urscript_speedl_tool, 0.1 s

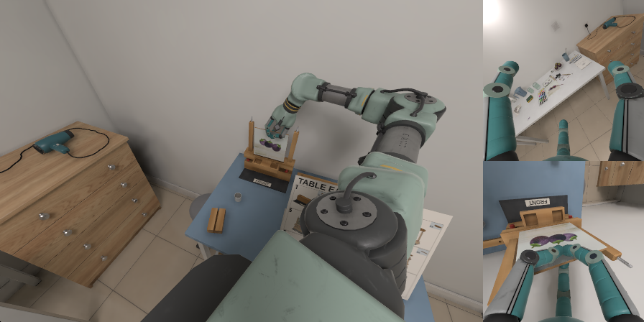R 129 434 634, -30 92 23, -48 -36 80, 1, tips 0 -7 146, 6 2 145, -10 6 147. L -539 124 -396, -76 30 57, 61 4 79, 142, tips 0 82 147, 71 -41 147, -71 -41 147. Base. Head -48 43. Camera 703, 0 68 73, 100 0 0

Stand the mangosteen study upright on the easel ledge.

speedl(in_tool([-0.012, 0.004, 0.015, -0.05, -0.04, 0.00]), a=5) # right
rq_move(240) # right
set_thumb([0.000, 0.000, 0.000]) # right
set_index([0.000, 0.000, 0.000]) # right
set_middle([0.000, 0.000, 0.000]) # right
speedl(in_tool([0.000, 0.000, 0.000, 0.00, 0.00, 0.00]), a=5) # left
rq_move(0) # left
set_thumb([0.000, 0.000, 0.000]) # left
set_index([0.000, 0.000, 0.000]) # left
set_middle([0.000, 0.000, 0.000]) # left
set_base([0.000, 0.000, 0.00])
set_head([0.00, 0.00])
